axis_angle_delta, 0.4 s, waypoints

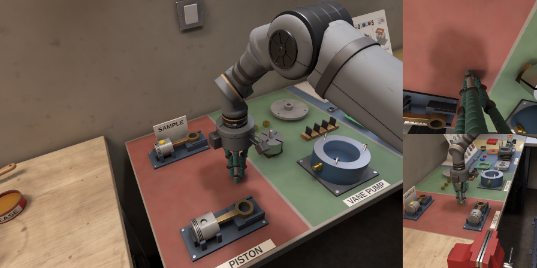R 567 -115 16, 0 0 -100, 87 -49 0, 18. Camera 115 137 578, 75 -26 -61, -40 -91 -11

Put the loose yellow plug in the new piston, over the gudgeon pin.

position: -8.4 10.9 7.1; gripper: 1.0
